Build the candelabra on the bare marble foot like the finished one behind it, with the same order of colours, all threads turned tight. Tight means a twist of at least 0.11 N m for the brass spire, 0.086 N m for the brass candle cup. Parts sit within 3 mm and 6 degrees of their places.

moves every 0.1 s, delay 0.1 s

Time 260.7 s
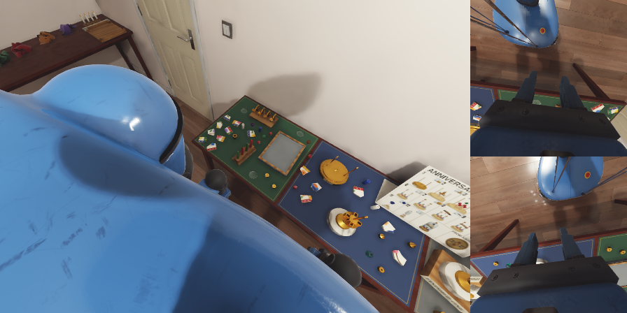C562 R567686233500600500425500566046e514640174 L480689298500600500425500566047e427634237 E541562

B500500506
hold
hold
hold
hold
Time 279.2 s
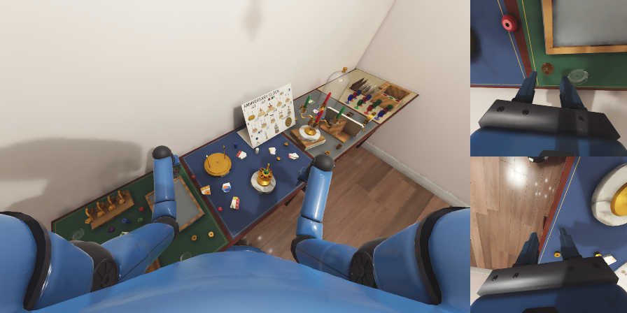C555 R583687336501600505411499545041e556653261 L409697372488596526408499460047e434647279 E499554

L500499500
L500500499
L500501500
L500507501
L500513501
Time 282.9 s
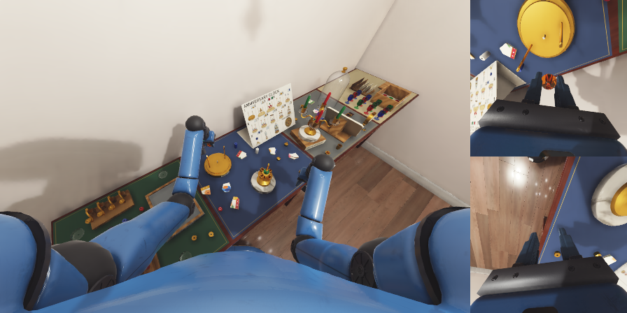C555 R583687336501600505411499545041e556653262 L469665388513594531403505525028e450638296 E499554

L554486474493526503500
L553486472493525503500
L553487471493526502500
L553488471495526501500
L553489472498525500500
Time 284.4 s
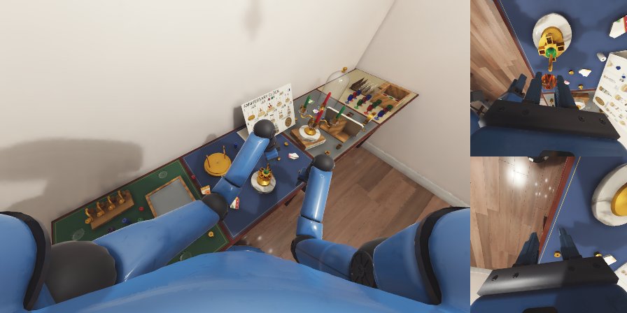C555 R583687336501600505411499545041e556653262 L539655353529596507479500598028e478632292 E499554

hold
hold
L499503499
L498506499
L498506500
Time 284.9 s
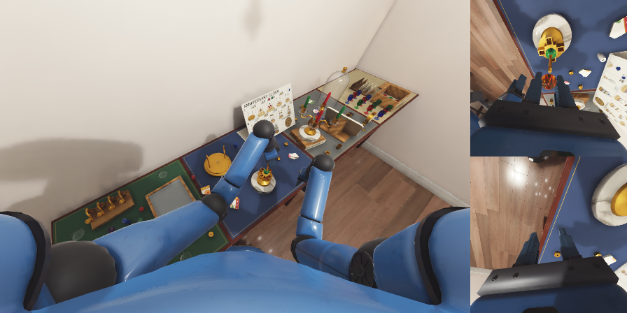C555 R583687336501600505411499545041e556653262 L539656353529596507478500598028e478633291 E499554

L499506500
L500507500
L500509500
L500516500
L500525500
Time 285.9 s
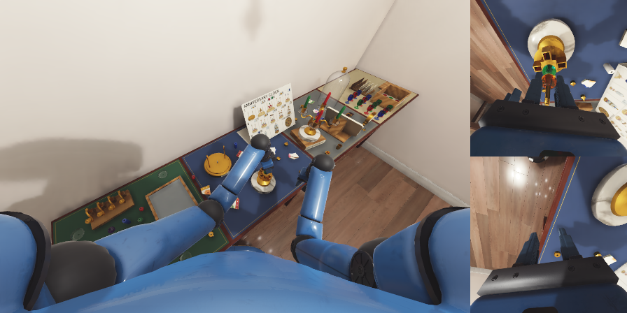C555 R583687336501600505411499545041e556653262 L539674353529596507478500598028e475637288 E499554

L500501500
hold
hold
L500500500500500500514
hold
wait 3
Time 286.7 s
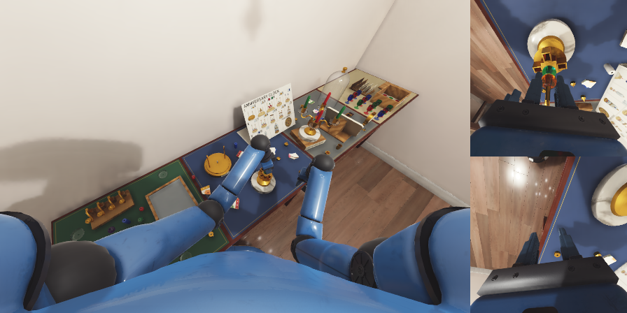C555 R583687336501600505411499545041e556653262 L539674353529596507478500598040e475637288 E499554

hold
hold
hold
L500485499
L500470499
L500460500
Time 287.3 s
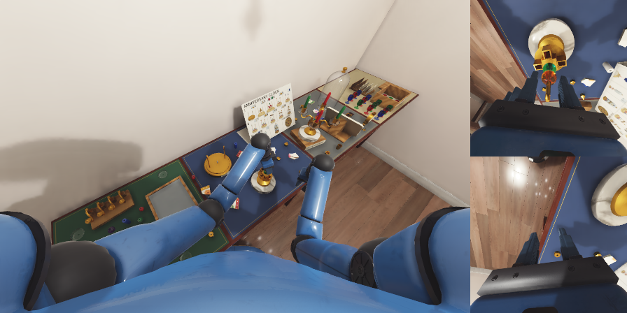C555 R583687336501600505411499545041e556653262 L539667353529595507478500598042e475636289 E499554

L497457500
L481462500501497499500
L462473500501493498500
L448489500501491498500
L440504500502489498497
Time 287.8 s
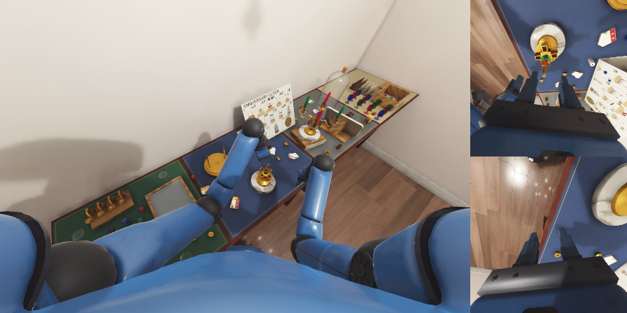C555 R583687336501600505411499545041e556653262 L524651353531595511470498595042e470638289 E499554

L437512499501487498500
L438515498501486499500
L439515497500486500500
L439514496500485500497
L437514495499484501500
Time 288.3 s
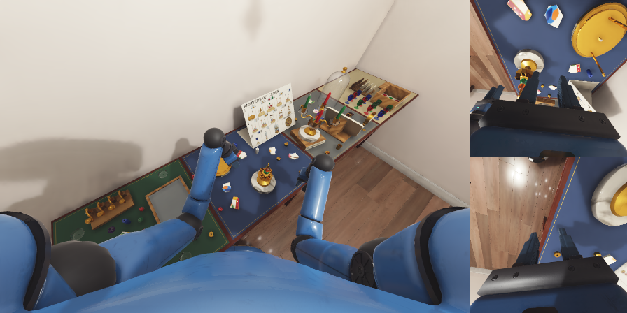C555 R583687336501600505411499545041e556653262 L490658352529593521446498584036e452648277 E499554

L437514494499484502500
L437514493498483502500
L438514493498482502497
L438513492497482502500
L437512491497481502500
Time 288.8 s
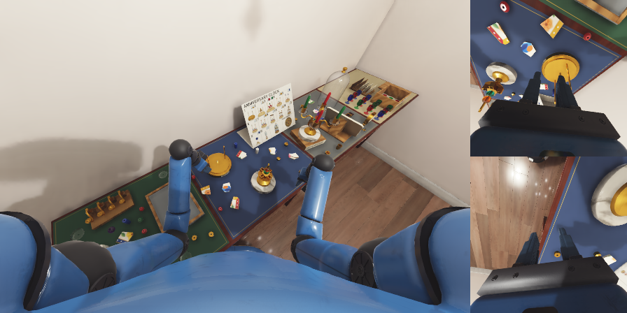C555 R583687336501600505411499545041e556653262 L455665349519595525422500562033e442652267 E499554

L437512490497481502500
L437512489496481503500
L437511488496480503500
L437510487496480502496
L437510487496480502500
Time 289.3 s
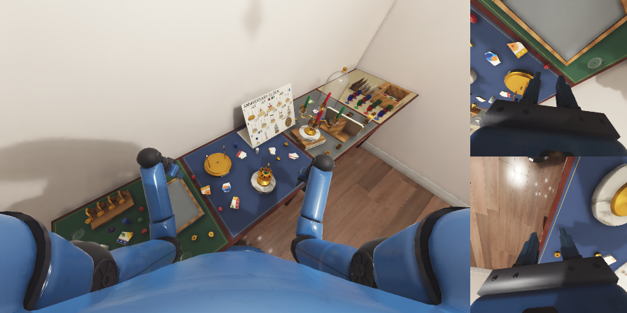C555 R583687336501600505411499545041e556653262 L420671343507597523404500530033e437653262 E499554

L437510486496480502500
L437509484495481501500
L438508484495481501500
L438508483495482500500
L439507482495482500500
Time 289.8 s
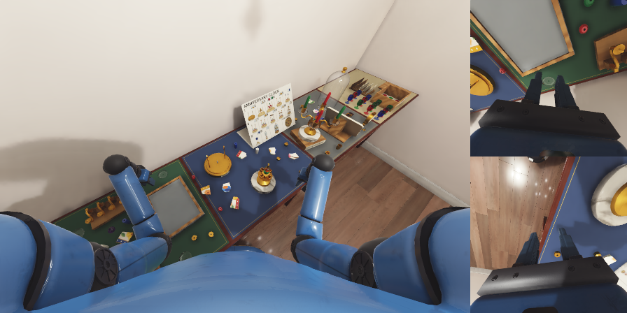C555 R583687336501600505411499545041e556653262 L386676334500599516400501494029e428651265 E499554

L439507481494483500500
L439506480495484499500
L440505480496484499500
L440505479496484499500
L440505478496485499500
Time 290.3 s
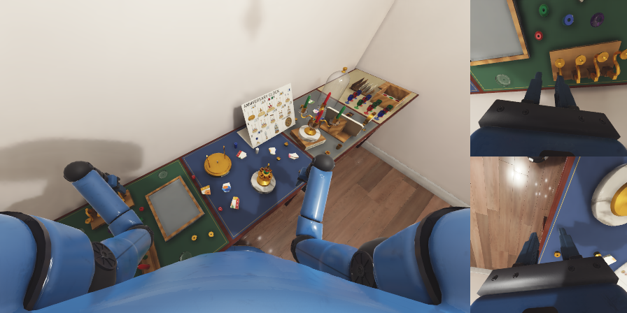C555 R583687336501600505411499545041e556653262 L353679323499600507407502463029e411645270 E499554

L440505478497487500500
L441506477498487500500
L443508477499488500500
L452510480499490501500
L464510484499492502500
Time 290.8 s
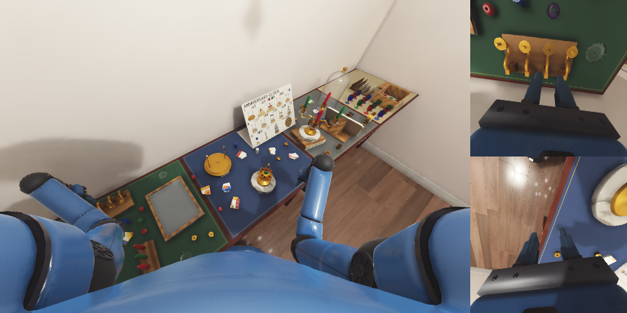C555 R583687336501600505411499545041e556653262 L322683312499600503418501442029e392635272 E499554

L480507490
L493502497500499501500
hold
hold
L499507501
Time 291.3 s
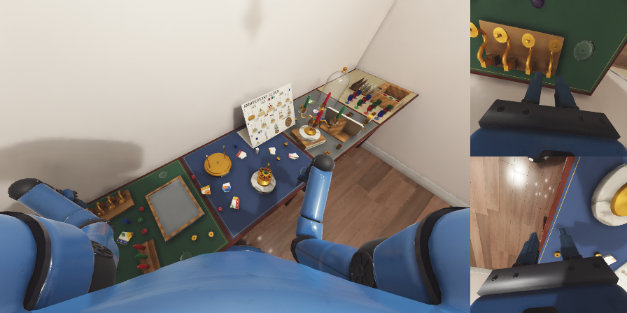C555 R583687336501600505411499545041e556653262 L317685309498600502420500439029e389632272 E499554

L498515501500499500500
L498518501
L499519501
L500519501
L500517500
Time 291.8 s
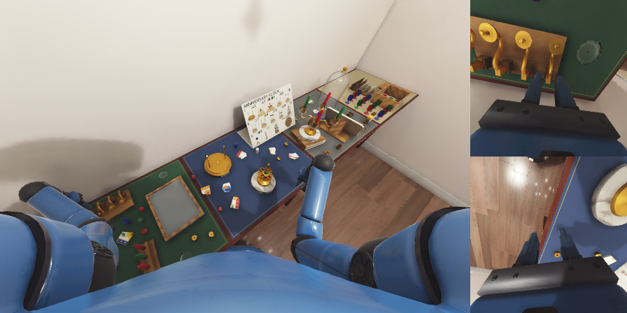C555 R583687336501600505411499545041e556653262 L316695310498600502421500439029e388632272 E499554

L500511500
L500506499
L500503500
hold
hold
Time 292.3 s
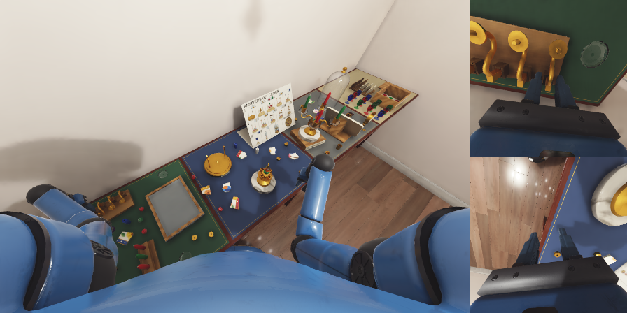C555 R583687336501600505411499545041e556653262 L316699310498600502421500439029e388631272 E499554

L500500499500500500472
hold
hold
hold
hold
hold
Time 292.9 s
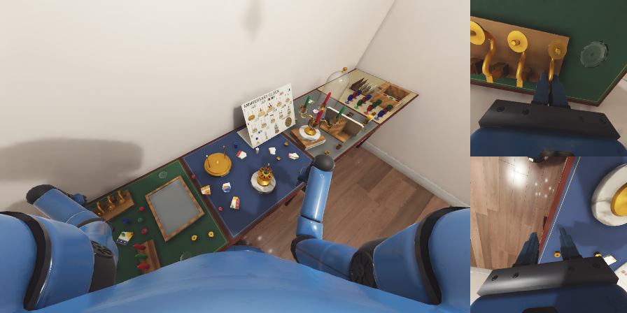C555 R583687336501600505411499545041e556653262 L316699309498600502421500439009e388631272 E499554

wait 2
L501483500
L501467500
L503458501
L507456504501503501500
L523463513501509501500
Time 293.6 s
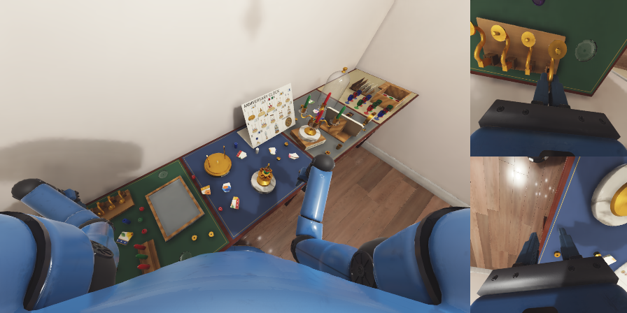C555 R583687336501600505411499545041e556653262 L318682310497600503420499440009e390633272 E499554

L540474522500515501500
L549487527500520501500
L553495528500522501500
L555500528500522501500
L555502527501523501500
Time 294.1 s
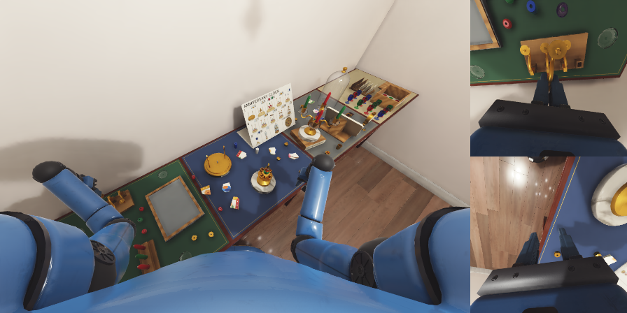C555 R583687336501600505411499545041e556653262 L344675324495600505404497473009e406642274 E499554

L555503525501524501500
L556504524501524501500
L556504522501524501500
L556504521501524501500
L557504520500525501500
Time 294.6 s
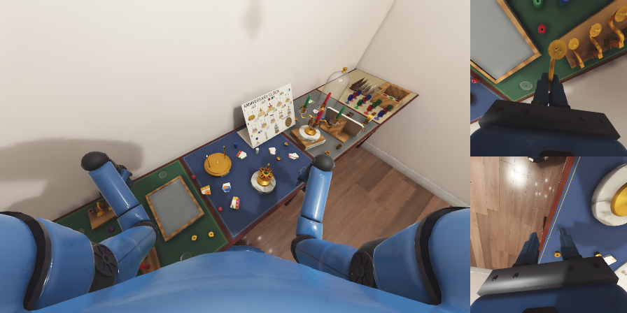C555 R583687336501600505411499545041e556653262 L375677337496600509402494518009e422648272 E499554

L558503519500525501500
L558502519501525500500
L558502518501526500500
L558502517500526500500
L558502516500526500500
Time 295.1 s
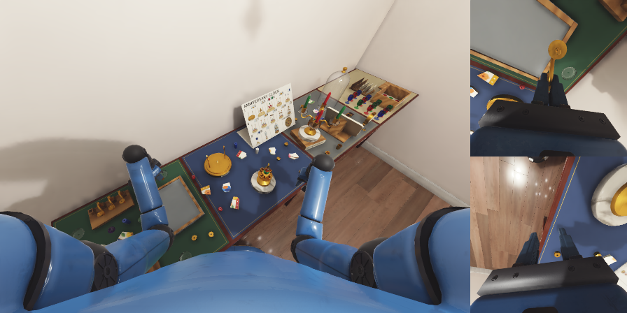C555 R583687336501600505411499545041e556653262 L408678347499599510423492563009e433650271 E499554

L559500516500527500500
L559499515500527500500
L559499514500526500500
L560499513500526500500
L560498512499526500500
